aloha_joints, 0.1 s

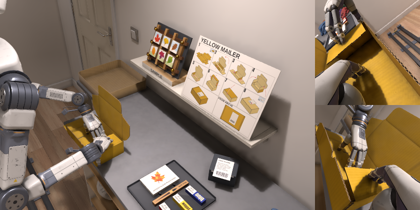R joints -28 13 -2 118 53 -49 -56, 351 -135 891, 23 22 -95, 65 69 32, 96, tips 15 -12 123, 21 106 124, 4 106 125, -12 107 121, -28 105 102. L joints 17 28 -51 93 61 -57 -54, 388 44 835, 1 -3 -100, -3 100 -3, 96, tips 15 13 123, 21 -106 124, 3 -108 125, -13 -107 121, -28 -105 102. Torso joints 871. Base. Camera -53 -1118 1899, 49 65 -58, 79 -61 -1
[0.298, 0.493, -0.889, 1.627, 1.069, -0.990, -0.939, 1.00, 0.015, 0.013, 0.123, 0.021, -0.106, 0.124, 0.003, -0.108, 0.125, -0.013, -0.107, 0.121, -0.028, -0.105, 0.102, -0.483, 0.231, -0.040, 2.054, 0.922, -0.853, -0.974, 1.00, 0.015, -0.012, 0.123, 0.021, 0.106, 0.124, 0.004, 0.106, 0.125, -0.012, 0.107, 0.121, -0.028, 0.105, 0.102, 0.871, 0.000, 0.000, 0.000]

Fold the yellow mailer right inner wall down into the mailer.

[0.303, 0.484, -0.899, 1.606, 1.054, -0.999, -0.932, 1.00, 0.015, 0.010, 0.124, 0.021, -0.106, 0.124, 0.003, -0.106, 0.127, -0.013, -0.108, 0.121, -0.028, -0.105, 0.102, -0.470, 0.238, -0.042, 2.049, 0.918, -0.865, -0.967, 1.00, 0.015, -0.012, 0.123, 0.021, 0.106, 0.124, 0.004, 0.104, 0.126, -0.012, 0.107, 0.121, -0.029, 0.105, 0.102, 0.870, 0.000, 0.000, 0.000]
